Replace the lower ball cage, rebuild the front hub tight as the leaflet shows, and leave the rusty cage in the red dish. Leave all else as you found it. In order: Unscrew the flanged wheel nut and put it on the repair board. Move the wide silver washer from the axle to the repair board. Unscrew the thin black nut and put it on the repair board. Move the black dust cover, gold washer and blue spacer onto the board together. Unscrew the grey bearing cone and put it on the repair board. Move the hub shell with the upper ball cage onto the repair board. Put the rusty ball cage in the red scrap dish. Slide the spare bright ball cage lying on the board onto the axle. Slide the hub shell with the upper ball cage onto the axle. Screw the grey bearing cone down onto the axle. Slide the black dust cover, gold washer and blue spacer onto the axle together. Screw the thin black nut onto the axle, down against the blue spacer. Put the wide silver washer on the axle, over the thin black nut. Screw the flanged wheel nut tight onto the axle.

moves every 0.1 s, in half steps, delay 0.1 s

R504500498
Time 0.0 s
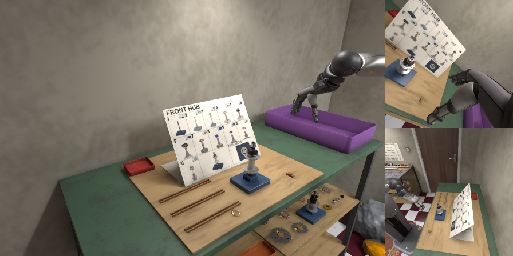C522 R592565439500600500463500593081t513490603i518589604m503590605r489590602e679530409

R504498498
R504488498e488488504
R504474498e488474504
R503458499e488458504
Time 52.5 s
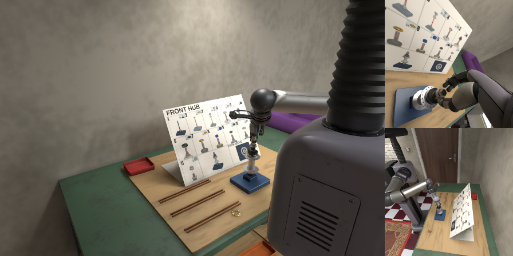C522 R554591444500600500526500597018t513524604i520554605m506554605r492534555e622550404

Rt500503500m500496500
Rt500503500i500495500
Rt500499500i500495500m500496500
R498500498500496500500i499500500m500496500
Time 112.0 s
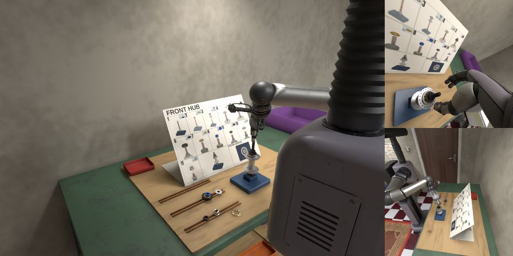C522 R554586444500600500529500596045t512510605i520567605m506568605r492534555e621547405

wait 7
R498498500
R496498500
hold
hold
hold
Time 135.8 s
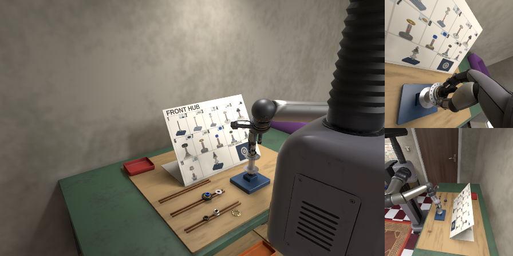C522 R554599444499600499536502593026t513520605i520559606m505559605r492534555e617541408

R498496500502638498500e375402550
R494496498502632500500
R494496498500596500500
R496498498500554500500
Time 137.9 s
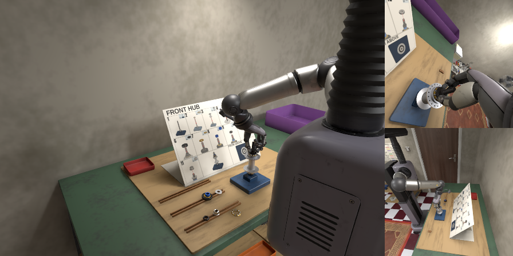C522 R554599444500600500596500527015t513525604i520551605m505554606r492534555e597527416

R498498498500472500500t501511497i499494498m500494497
R498498498500444500500r500500497
R500498498500410500500i499493498m500497499e565526480
R500498498500386500500r500500498
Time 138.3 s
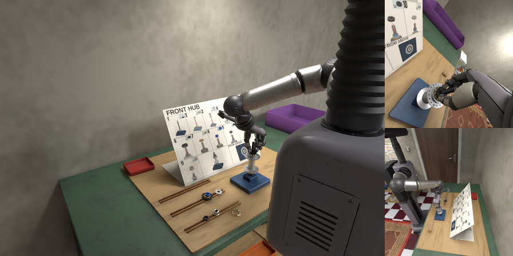C522 R554599444500600499586500551011t513527604i520551605m505551604r492534552e602528414

R500498498500376500500r500500498
R496498498502374500500t500510497i499494498r500500498
R494498496500372502500e610688417
R496498496502368502500r500500498
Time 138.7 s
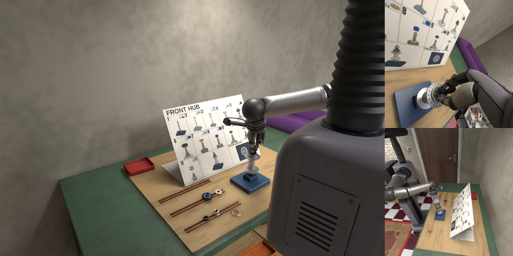C522 R554599444500600499530501595011t512528604i520550605m505552605r492534550e621548405

R500498498502366500500
R502498498504366498500t502507498m500494498r500501498
R500498498504366498500
R500498498502366500500e519526459
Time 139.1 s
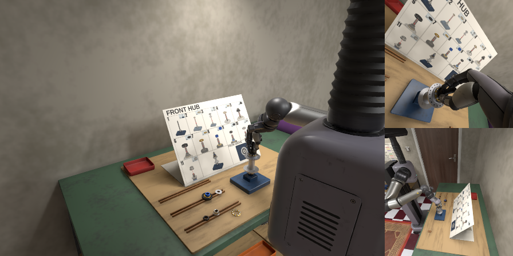C522 R554599444501600499454501589011t512528604i520550605m505552605r492535548e630569390

R500496498500366502500
R498496498500364502500t502508498r500501499e493488518
R498496498500364502500
R498496498500364504500
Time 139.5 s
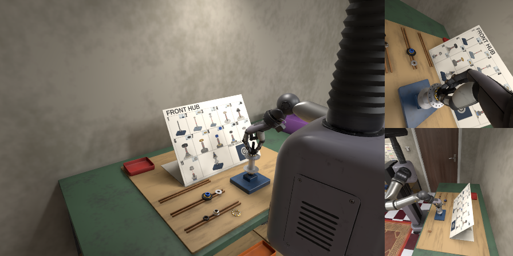C522 R554599444501600499405501530011t513527604i520550605m505552605r492535547e630568391

R498496498500364502500
R498496498500364502500
R500496498500364502500
R500496498500364502500
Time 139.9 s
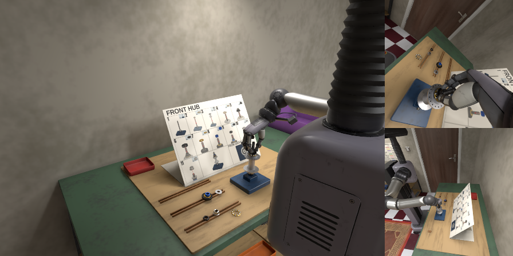C522 R554599444501600500412501453011t513527604i520549605m505551604r492536547e623551404

R500494500500366502500
R498496498500366502500
R498496498500364502500
R496496498500366502500
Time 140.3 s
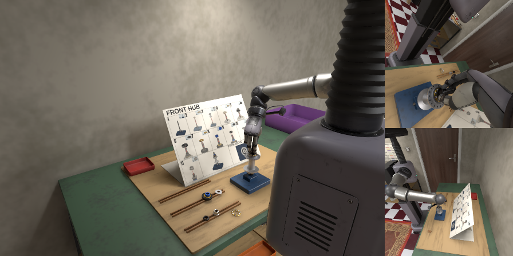C522 R554598445500600500470501405011t514527604i520549605m505551605r492536547e604532414

R496496496498400500500
R496496496498442500500
hold
hold
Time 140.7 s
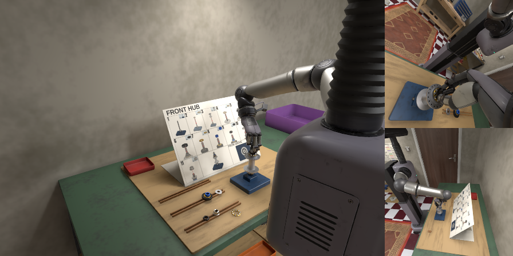C522 R554598444500600499515499401011t514527604i520549605m506551605r492536547e594529417

hold
hold
R498484498t499509497i499497499m499497498r500501500
R498466498t499508498m499497499
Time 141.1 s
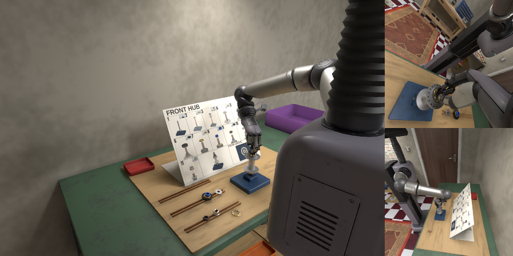C522 R554598444500600499515499401011t514527604i520549605m505551604r492536547e594529417

R498438498t499507498m500498499
R496420494i499497499
R481422479502494500500t499506498
R463440458500488500500
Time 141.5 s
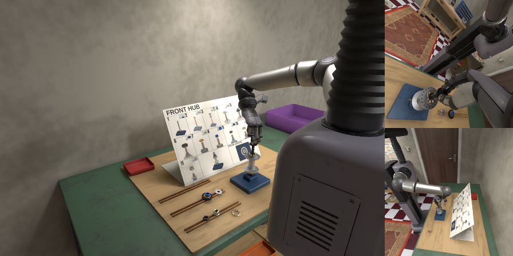C522 R553587444500600500515500401011t513527604i520550605m505552605r492537547e596525416

R436468432500484500500i500498500
R417488413500484500500r500499500
R404500400500484500500
R400506395500484500500
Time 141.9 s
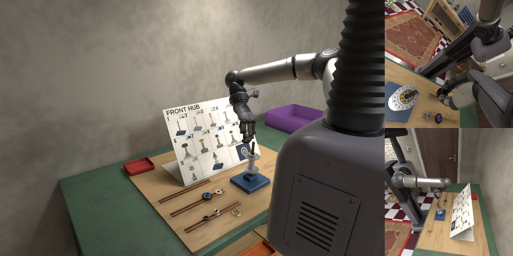C522 R541583431500600500525500403011t512527604i520550605m506552605r492536547e592521415

R401514393500484500500t501505499r500500501
R403522394500484500500
R406540398498482500500
R410558404498480502500
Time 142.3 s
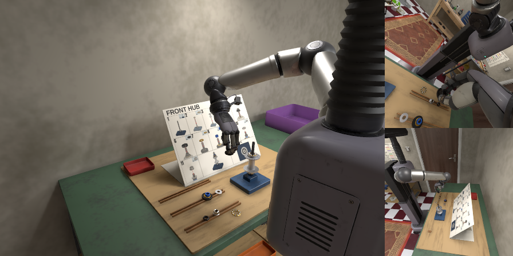C522 R525586414501600501534500406012t513527604i520550605m506552605r492536548e579517415

R417578413498478502500
R423592419500478502500
R429602423500478502500
R431606425500476502500
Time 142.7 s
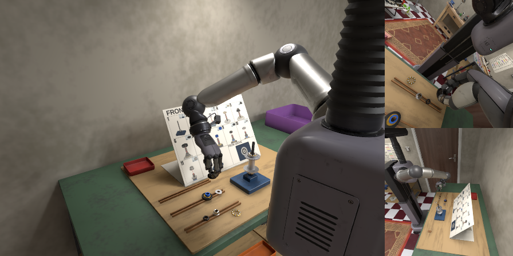C522 R512601400501600500546500411011t513527604i520550605m506552605r492536548e561521415

R434608430500476502500e395566487
R440608434500478502500
R457602451500484502500
R474590468
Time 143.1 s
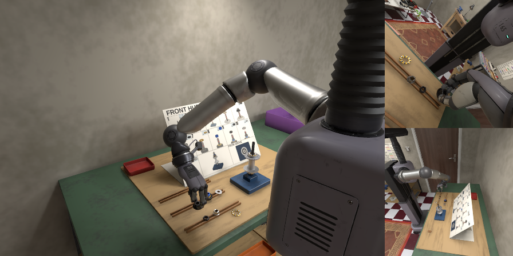C522 R501619390501600500557500418011t513527604i520550605m506552605r492536548e544532413

R489564485
R498540494
R500520498
hold
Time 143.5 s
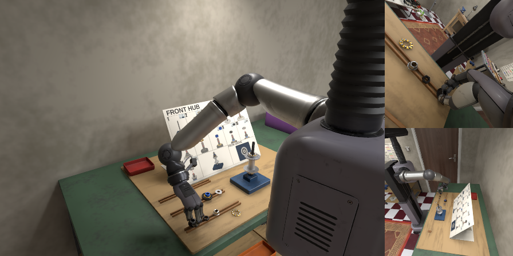C522 R500628388500600500558500419011t513527604i520550605m506552605r492536548e540538412

hold
R500500498
hold
hold
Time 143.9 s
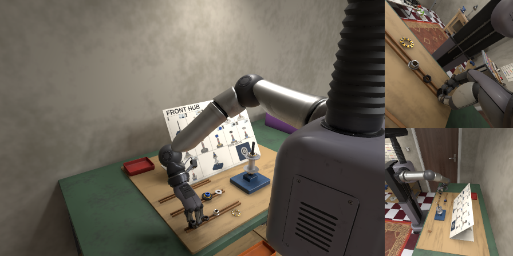C522 R500628388500600500558500419011t513527604i520550605m505552605r492536548e540538412

Rt500503499i499499499m500499499
Rt500501500i500501500m500500501
Rt500498500i500502500m500502500
R500496498t500497500i500503500m500503500
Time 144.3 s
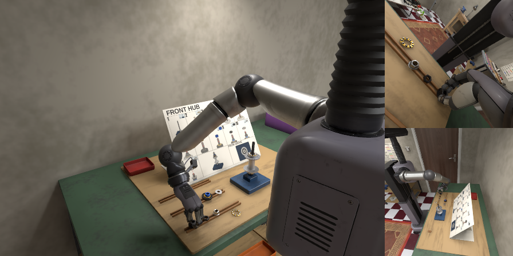C522 R500628388500600500558500419013t513526604i520551605m506553605r492536548e540538412

R500478498t500496500i500504500m500504500
R504458502500502500500t500492500i500510500m500508500r500499502
R521442519500516500500t500485500i500517500m500516500r500499504
R541434541500530500500t500478500i500523500m500522500r500498505
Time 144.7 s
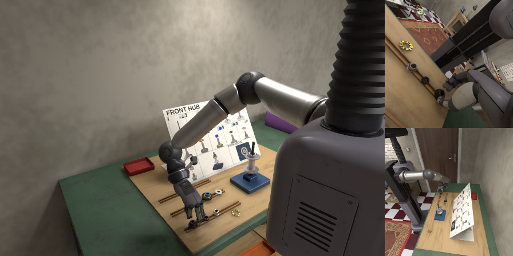C522 R501623389500600500556500417031t513518604i520561605m506561605r492535550e543534413

R560430560500544500500i500519500r500499504
R572426571500550500500r500499504
R575424575500554498500
R575422577500554498500
